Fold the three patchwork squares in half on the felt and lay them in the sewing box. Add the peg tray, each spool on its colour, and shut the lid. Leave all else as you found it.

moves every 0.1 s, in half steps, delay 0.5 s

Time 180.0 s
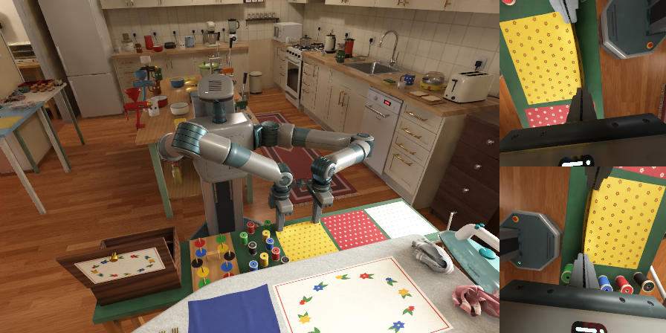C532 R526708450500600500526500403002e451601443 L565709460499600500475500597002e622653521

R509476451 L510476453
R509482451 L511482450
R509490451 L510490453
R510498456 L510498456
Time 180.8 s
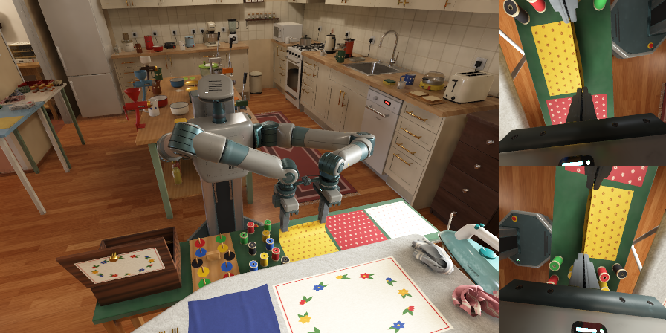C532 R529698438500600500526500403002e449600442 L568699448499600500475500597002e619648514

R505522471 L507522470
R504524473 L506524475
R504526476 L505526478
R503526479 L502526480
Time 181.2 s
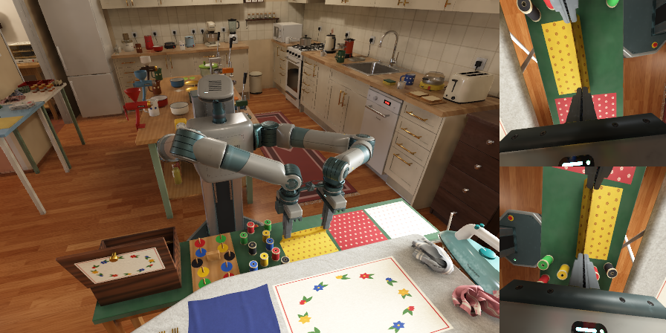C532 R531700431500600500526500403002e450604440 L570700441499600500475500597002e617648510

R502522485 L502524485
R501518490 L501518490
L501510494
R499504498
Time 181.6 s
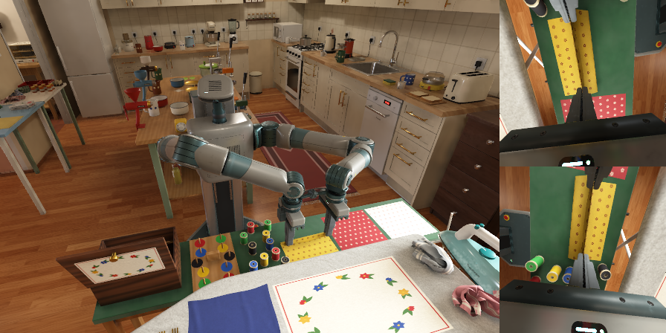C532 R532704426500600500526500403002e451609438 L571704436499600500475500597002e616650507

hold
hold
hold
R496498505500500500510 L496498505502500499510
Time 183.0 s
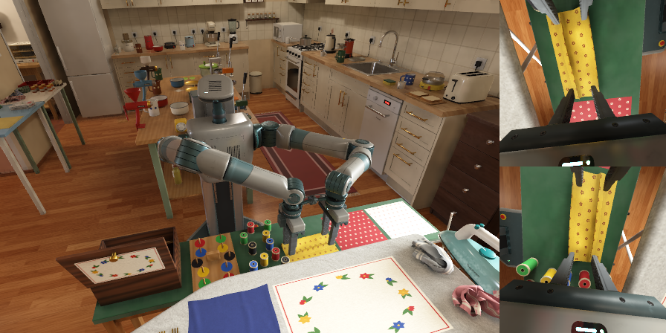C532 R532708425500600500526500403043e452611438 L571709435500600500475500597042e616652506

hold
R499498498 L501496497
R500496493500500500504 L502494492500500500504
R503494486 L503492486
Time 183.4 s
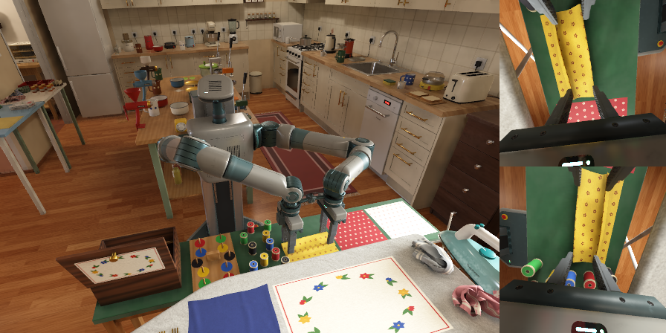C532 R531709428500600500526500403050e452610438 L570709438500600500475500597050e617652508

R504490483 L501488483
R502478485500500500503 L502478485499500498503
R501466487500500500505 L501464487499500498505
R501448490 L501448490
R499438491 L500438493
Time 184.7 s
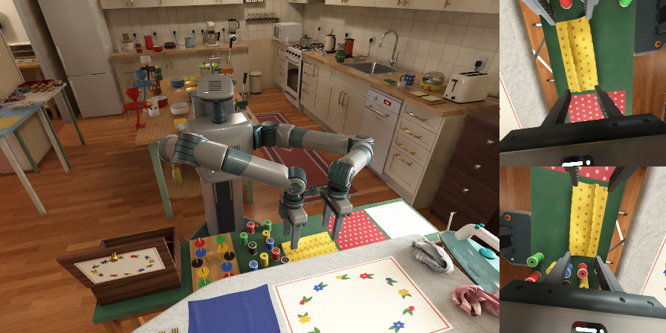C532 R533696423500600500526500403059e451607439 L571697433500600500475500597059e614647504

R499518510499500498461 L492516510500500500461
R501534516 L488532515
R501544521500500500488 L486542519500500500480
R504550521 L486548519
R502550518500500500495e517524496 L487548517498500501495
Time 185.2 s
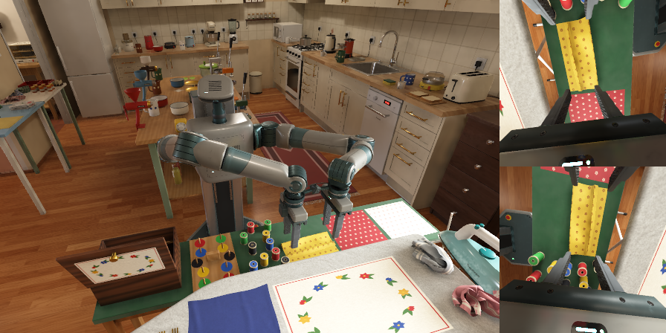C532 R533695423500600500526500403059e451607440 L572696433500600500475500597059e614646504

R500546512e517524496 L492546510
R499540503e514522496 L496540505500500500500
R501532497 L498532497
R500526493 L500524493
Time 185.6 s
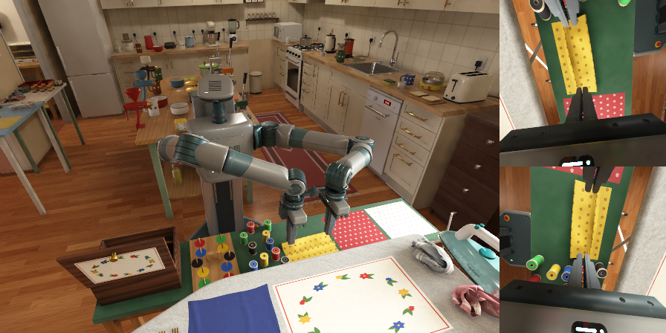C532 R533701425500600500526500403005e452608439 L570701435500600500475500597003e615648505

R501516487 L501514487
R502506485 L502508485
R505500478 L503502479
R504500473 L504500473
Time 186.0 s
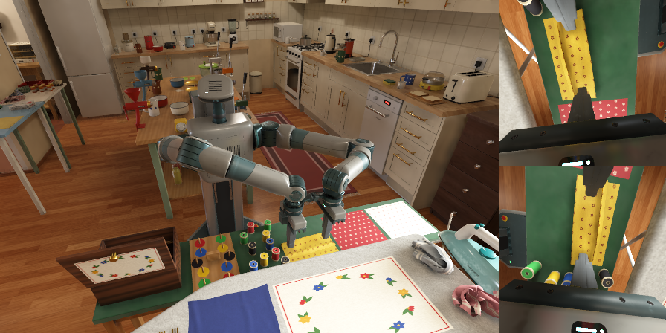C532 R534709427500600500526500403000e454611439 L569709437500600500475500597000e616652507

R505500471 L507498470e491494482
R505500471 L507498470
R507498470 L507496470
R507496470 L508496471
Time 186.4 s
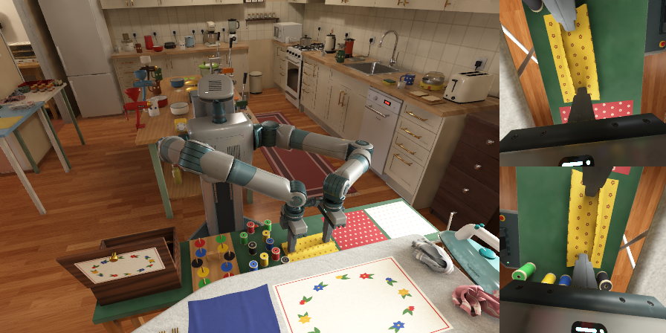C532 R535711425500600500526500403000e455614438 L570711434500600500475500597000e615654506

R506496472 L508496471
R506496472 L506496472
R504496476 L504496476
R503494482500500500510 L503494482499500498510
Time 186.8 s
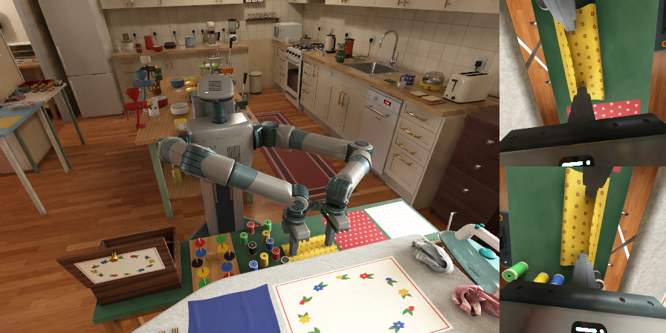C532 R536712420500600500526500403000e456617437 L571712430500600500475500597000e614653503

R501484490500500500508 L501484490499500498508
R500472496500500500505 L500470496500500500509
R498454501 L497452499
R497440502499500498510 L497440502498500501514
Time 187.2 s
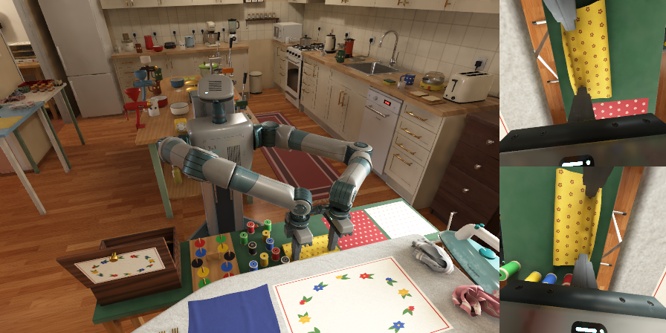C532 R537712415500600500526500403000e457619437 L572711425500600500475500597000e612653500

R498440501 L497440502
R497450502 L498448501
R498468501 L498466501
R498482501
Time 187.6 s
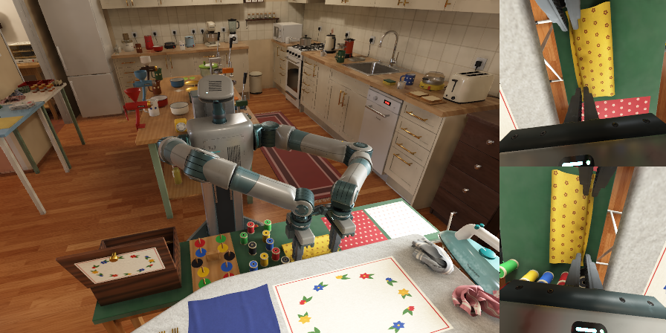C532 R538709413500600500526500403015e458620437 L573709423500600500475500597015e611652498

hold
hold
hold
R497498502 B500503500
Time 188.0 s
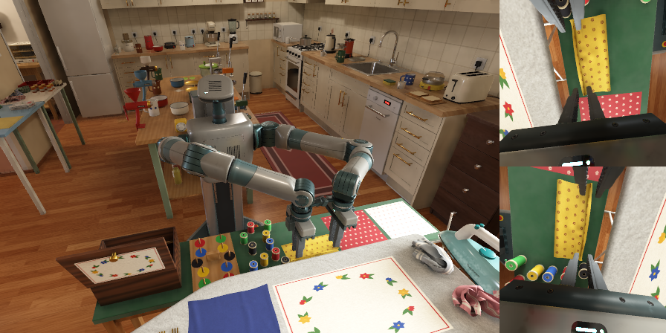C532 R538700413500600500526500403020e457616438 L573700423499600499475500597020e611648498

B500512500
B500526500
L505500504500500500500 B500540501
R505500504499500503500 B500550501
B500557501
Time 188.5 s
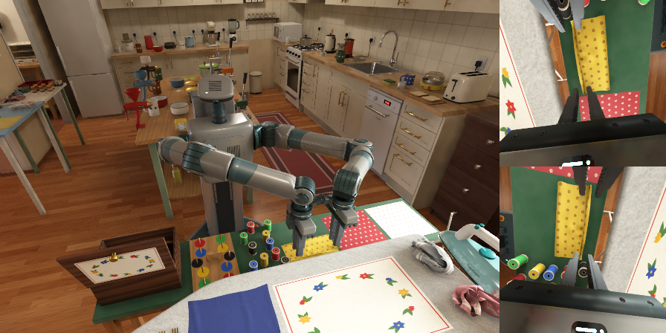C532 R538699413500600500526500403020e457615439 L573699423499600500475500597020e610647498

B500561501
B500561501
B500557500
B500551500
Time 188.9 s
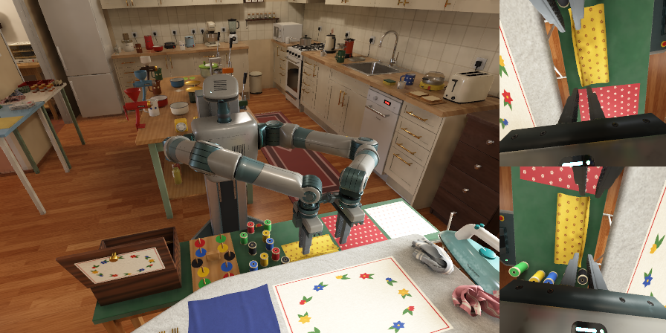C532 R547699415501600500526500403020e467615441 L582699425500600500475500597020e620647501

L493496500 B500542501
B500531501
B500518501
hold
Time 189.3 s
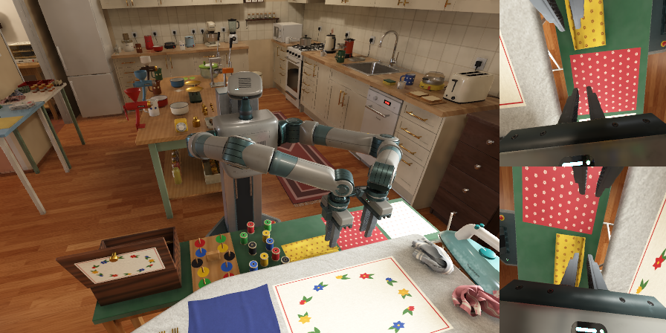C532 R572699423500600500526500403020e492615448 L608699433500600500474500597020e644647508

hold
hold
hold
hold
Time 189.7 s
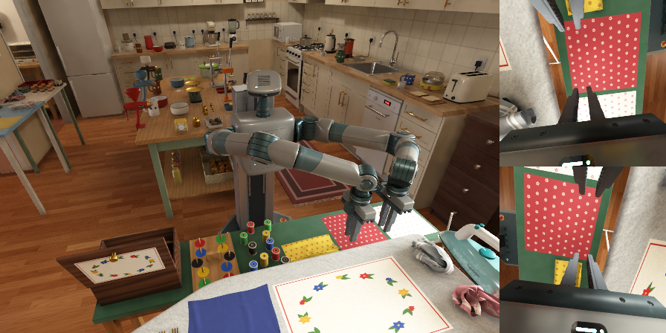C532 R591699428499600500526500403020e509615453 L626699438499600500474500597020e662647513

hold
hold
hold
R491500515 L494500516
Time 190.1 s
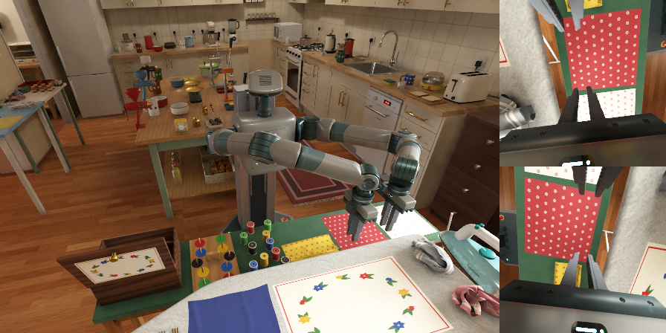C532 R591699428500600500526500403020e511615454 L626699438500600500474500597020e663647513

R486504535500502500505 L490502533500500500506
R476508563 L484508560500502500500
R468510587500502500506 L474510583500504500504
R458512609501504497500 L469514605
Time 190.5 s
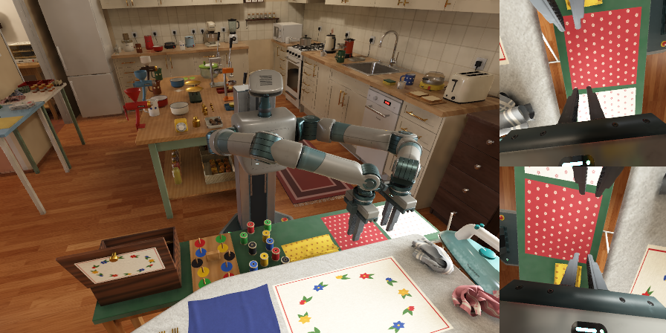C532 R592699429500600500526500403020e511615454 L627699439500600500474500597020e664647514

R454514622501504497504e468450509 L464516615500504500504
R453514620502504499500e474450514 L465516617501504502500
R456516613502504499500 L468514610501504502500
R464512592 L474512590
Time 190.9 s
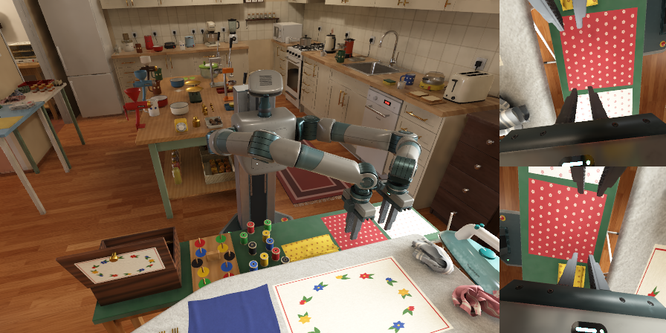C532 R590700433500600500525500403025e509613454 L626700443500600500474500597026e665648516

R471510570 L481510567503502501500
R482504542 L485506540
R490502521503500501503
L495498508
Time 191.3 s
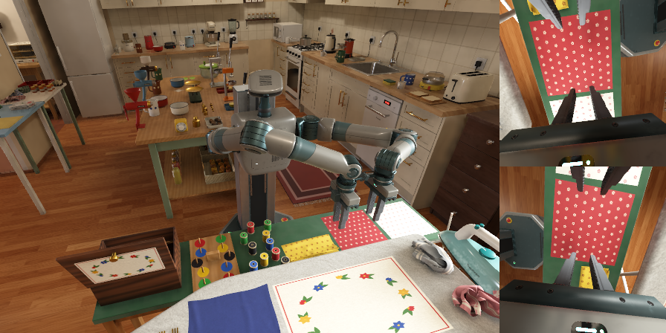C532 R584703451501600499524499403034e503604455 L621702460500600499477501597034e671650527

hold
R498498501500500500500
hold
hold
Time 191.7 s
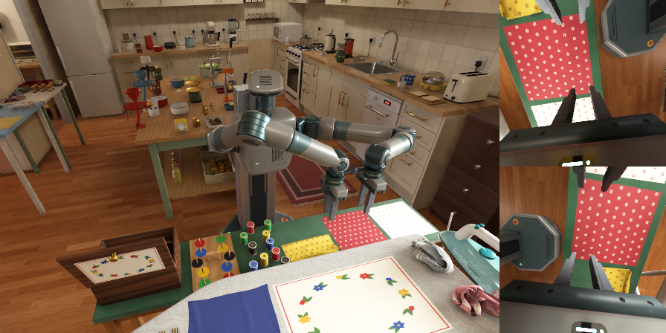C532 R579705463501600499522499403034e501599457 L617704472500600499478501597034e674652533

hold
R498504501 L498504501e502498503
R498510501 L498510501
R498518501 L498518501
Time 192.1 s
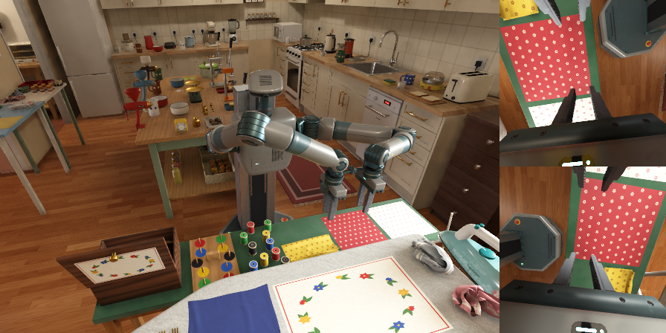C532 R578705464501600500522500403037e501599457 L617705473499600500478500598034e674652534

R498524501 L498524501
R498528501 L498528501
R498528501 L498526501
R498524501 L498524501
R498520501 L497520502
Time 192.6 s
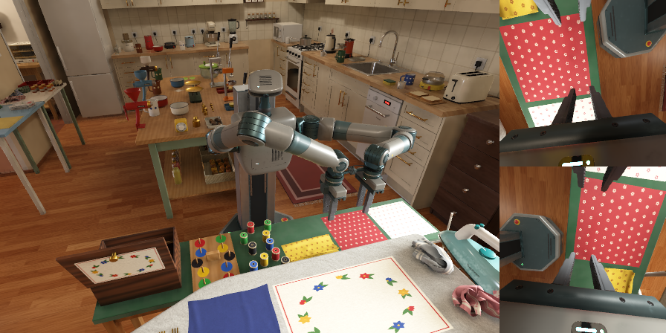C532 R578706464501600500522500402037e502599457 L617706473499600500478500598034e674651534

R497514502 L497514502
R497510502 L497510499
R497506499
R497502499500500500495 L497502499500500500497
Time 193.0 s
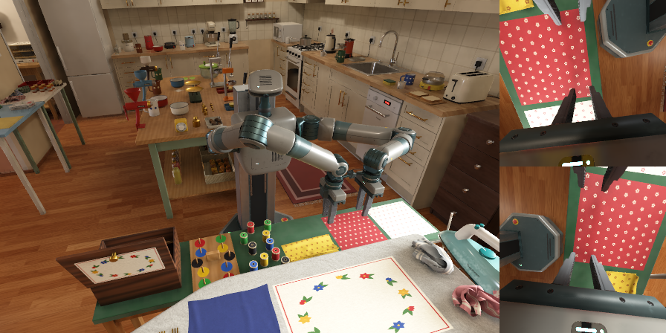C532 R578710464501600500522500403037e503602456 L617710473499600500478500598034e675653534

hold
R499502498500500500495 L499502498500500500493
hold
R499502498500500500496 L498502497500500500490
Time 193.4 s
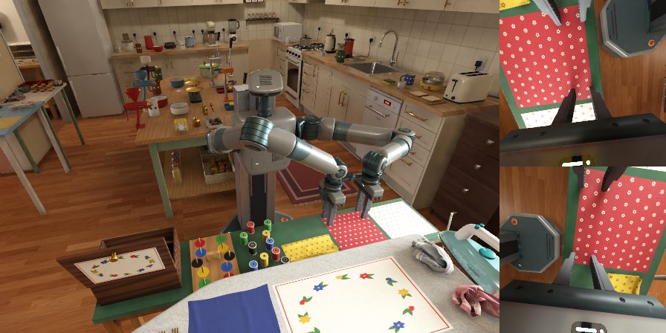C532 R578713464501600500522500403037e504603456 L617713473499600500478500598034e675655534

R500502496
R500502496500500500495 L499502498500500500494
L498502497
R498502497499500498496 L499502498500500500496
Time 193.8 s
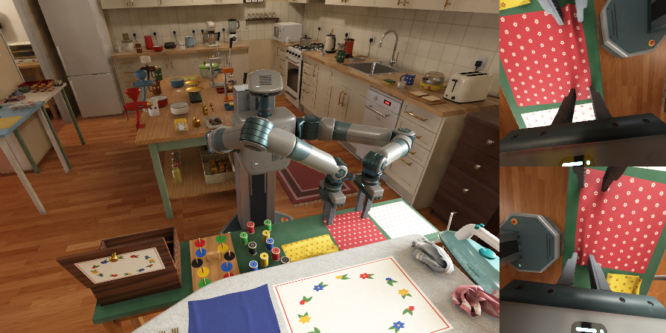C532 R578713464501600500522500403027e504603456 L617713472500600500478500598030e675655534

L500502496
R498502497500500500496 L499502498500500500496
R500502496 L500502496
R500502496500500500497 L499502498500500500497
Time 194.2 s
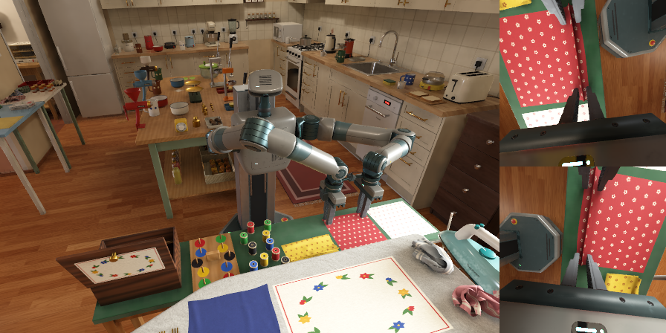C532 R579713463500600500522500402018e504604456 L617713472500600500478500598018e674655534

hold
R498502497499500498495 L499502498500500500495
hold
R498502497 L498502497
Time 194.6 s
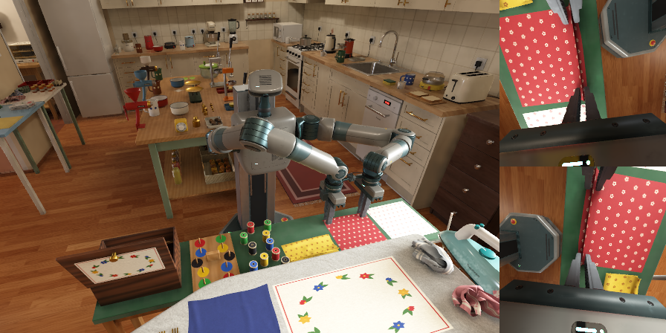C532 R579713463501600500522500402010e504604455 L617713471500600500478500597010e674655534

hold
L499502498
R499502498500500500500
hold
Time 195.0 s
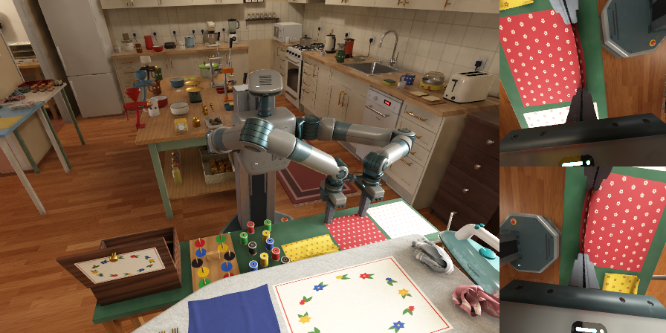C532 R579713462501600500522500402002e504604455 L617713471500600500478500597002e674655533

hold
hold
R498494497 L499494498
R498486494 L500486496
R499472491 L500472493
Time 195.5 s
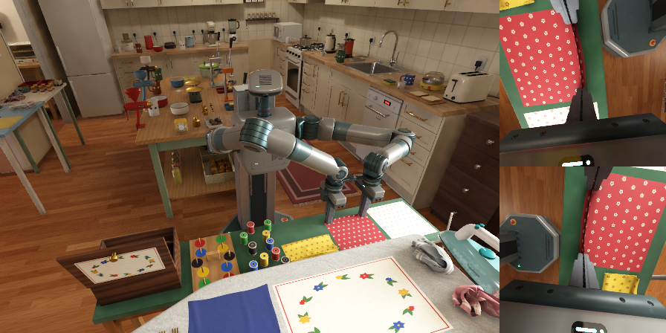C532 R579713462501600500522500402002e504604455 L618713471500600500478500597002e674655533

R499458491 L499458491
R501452490 L500452488
R500454486 L500454486
R503460479 L503460479
R503464472 L506462472
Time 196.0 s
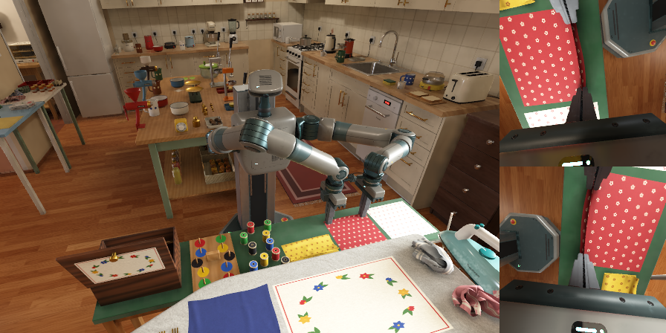C532 R579713462501600500522500402002e503604455 L618713470499600500478500597002e674655533

R505468463e500500500 L506466465
R505470456e502504499 L506468458
R508474452e504510495 L508474452
R508482450 L508480450
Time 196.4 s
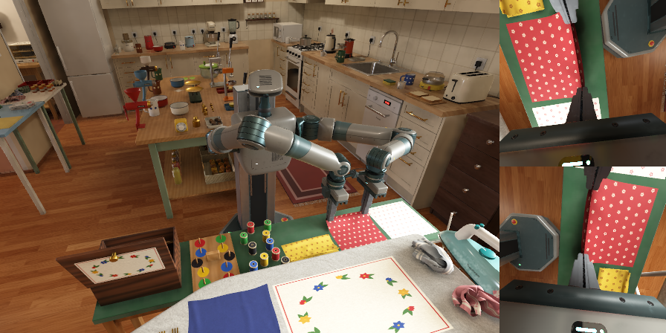C532 R579706460501600500522500402002e501602455 L618706468499600500478500597002e673652531

R508492452 L509492451
R509500454 L509500454
R507508455 L508510457e485502472
R508514457 L508514457e486504474
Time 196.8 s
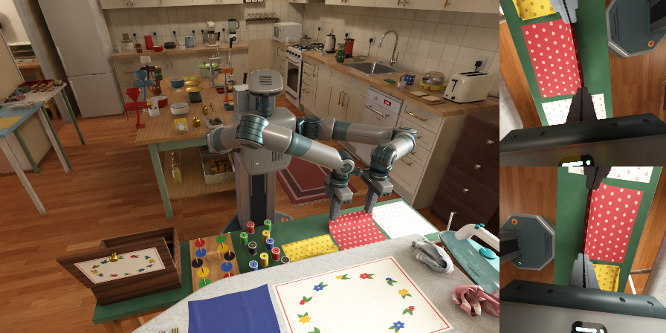C532 R580701454501600500522500402002e500601455 L619700463499600500478500597002e672650528

R505520459 L508518460e486508474
R505522463 L507522462e486510478
R506524468 L505524466
R504528473 L505528471
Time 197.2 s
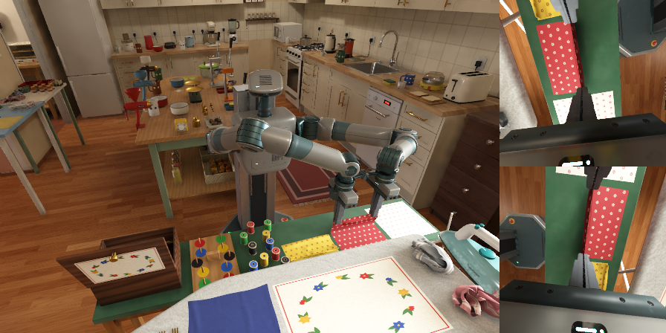C532 R582699446501600501522500402002e501604454 L621699455499600500478500597002e669649523

R506528475 L503526475
R503532479 L502530480
R502530480 L503528482
R502524480500500500510 L503524482500500500510
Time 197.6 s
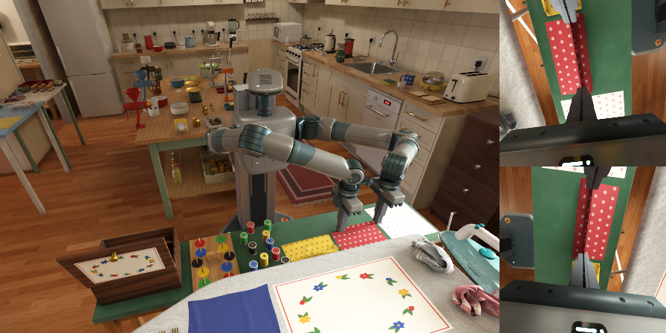C532 R584701439501600501522500402002e502608452 L623701448499600500478500597002e667649519

R502516480500500500507 L503516482500500500507
R501510483500500500508 L503510482499500498509
R501506483 L503504482
R501502483497500499513 L501502483499502498519
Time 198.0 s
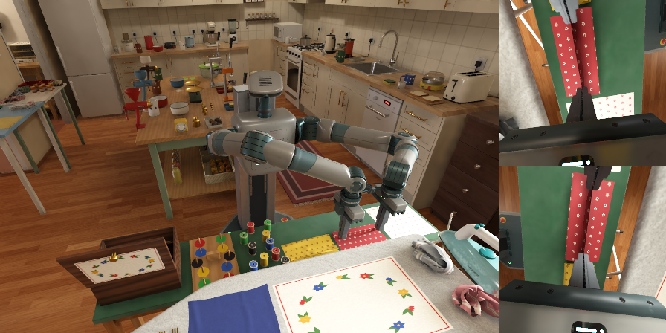C532 R585707435501600500522500402002e504614451 L624706443499600500478500597002e666651516

R502502485 L501502483
R502500485500500500506 L500502486498500501506
R500500488500500500500 L500500488
R500500493 L500498493
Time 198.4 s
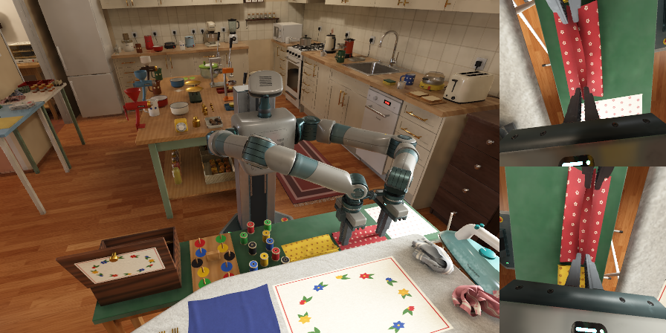C532 R586710431500600501522501402021e505617450 L625710440499600500478500597015e664653515

L500498496500500500500
hold
hold
hold
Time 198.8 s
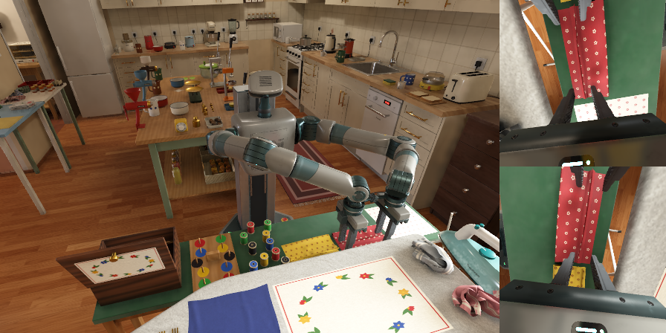C532 R586711428501600500522500402040e506619450 L625711437500600500478500598040e663654513

R498498494 L498496494
R501498487500500500497 L500496488500500500497
R502498477 L502496477
R505498471 L505498471
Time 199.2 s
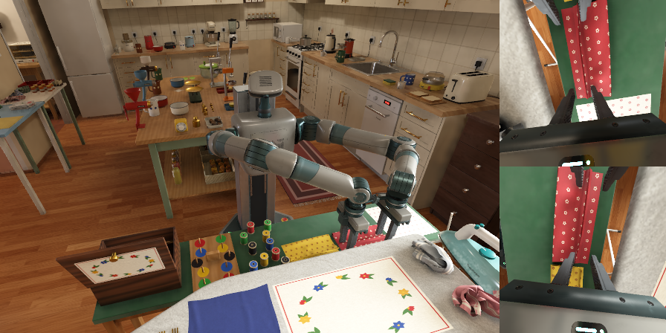C532 R587711427500600500522500402040e507620450 L625711436499600500478500598040e663654512

R503498472 L505498471
R503496475e514514503 L504496476
R500486486 L502486485
R499472491 L499472491
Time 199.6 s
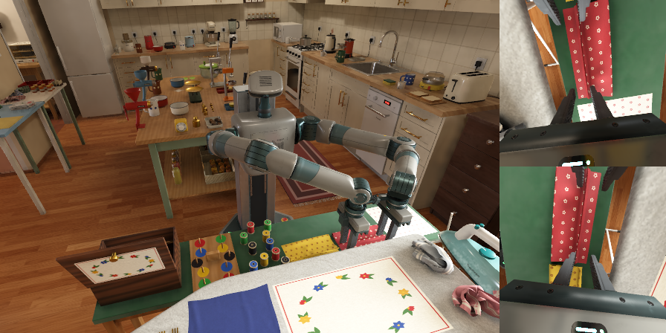C532 R587711426500600500522500402037e507620450 L626711435499600500478500598037e662654511

R500454496 L500454496
R498442497 L498440497
R497442499 L499440498
R497450499 L497448499
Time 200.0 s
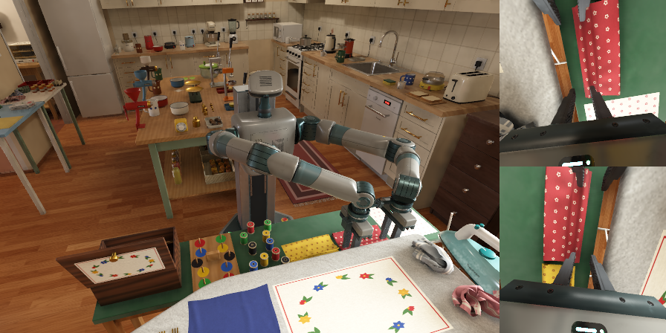C532 R588711422500600501522501403036e509623450 L627711430499600500478499598036e660654508

R497466499 L499464498
hold
hold
hold
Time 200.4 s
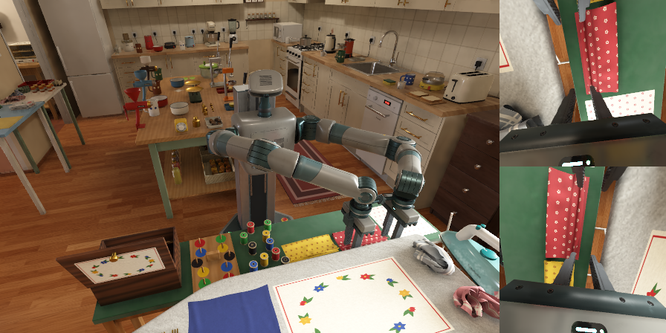C532 R588705421500600500522500403036e509620451 L627705430499600500478500598036e659651508

hold
hold
R497498502
B500505500
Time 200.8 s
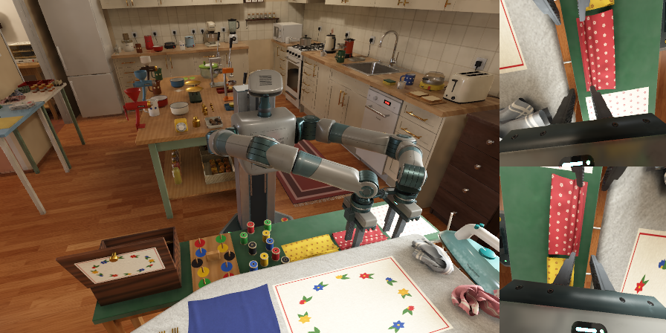C532 R588700420500600500522500402037e509618451 L627700429499600500478500598037e659648507

B500515500
B500529500
B500542500
B500552500
B500559500
L499498503 B500562500
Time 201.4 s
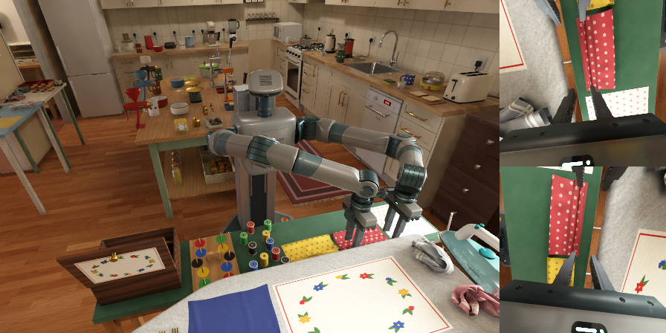C532 R588700421501600500522500402037e509617452 L627700429499600500478500598037e659648507

B500561499
B500557500
B500550500
B500540500
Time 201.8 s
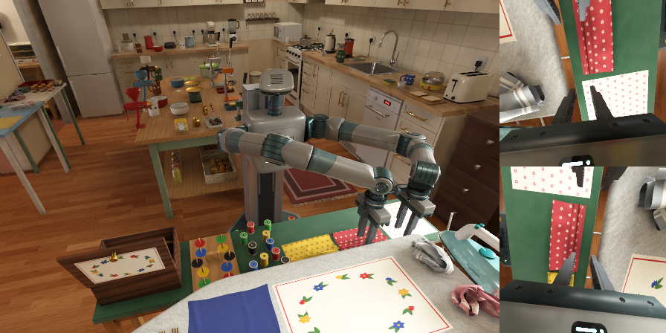C532 R604700425501600500522500402037e525618456 L643700434499600500478500598037e675648512

B500528500
B500515500
hold
hold
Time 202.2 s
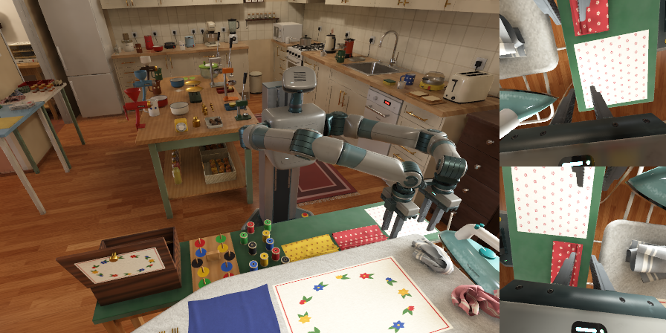C532 R629700433500600500522500402037e550618463 L668700441499600500478500598037e700648519

hold
hold
hold
hold
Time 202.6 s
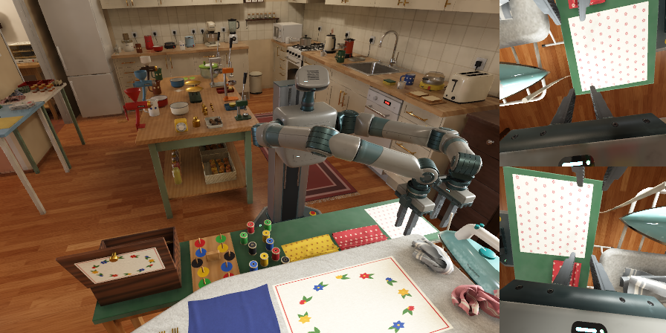C532 R642700436500600500522500402037e562617467 L681700445499600500478500598037e712648522

hold
hold
R494500513 L494498513
R491502527 L492502529
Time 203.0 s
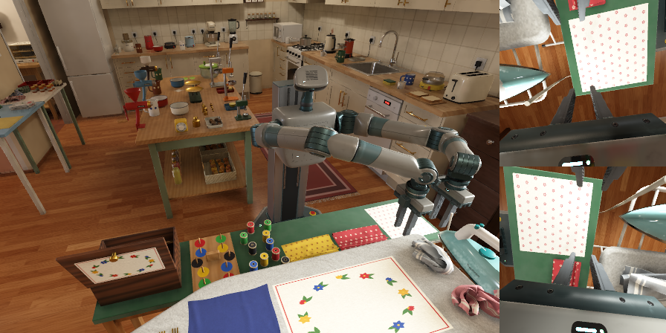C532 R641700436501600500522500402037e562617467 L680700444499600500478500598037e712648522

R486504552500498500500 L485506555500498500500
R480506572 L479508575
R472510594 L471510596500498500500
R469514607500498500500 L468512610500498500500
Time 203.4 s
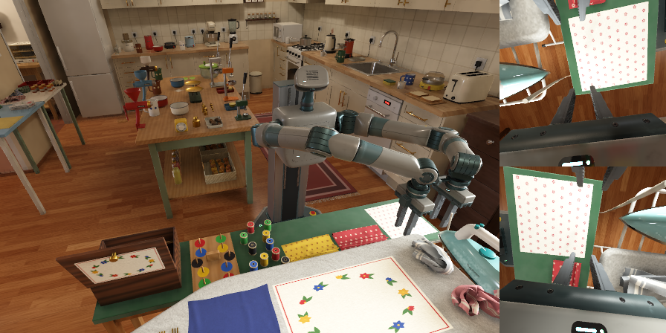C532 R641700436500600500522500402037e562617467 L680700445499600500478500598037e712648522

R466516614502496499500e475458509 L466516619e539510565
R468516617e481460512 L465516620503496501500
R468514610 L466516614503496501500
R471512599 L468512603
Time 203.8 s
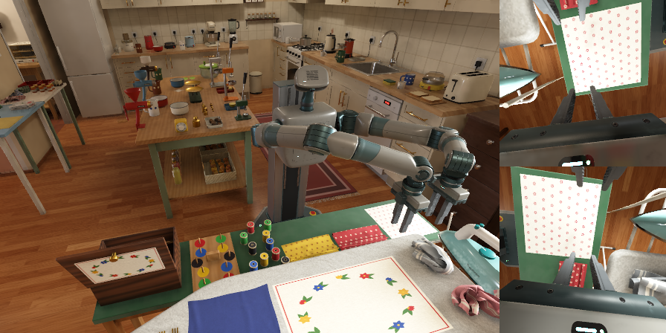C532 R640701442500600500522500403037e559614467 L678701451499600500478500597037e716649527

R476510577500498500500 L474510583
R482506557 L481506559
R488502534 L489504535
hold
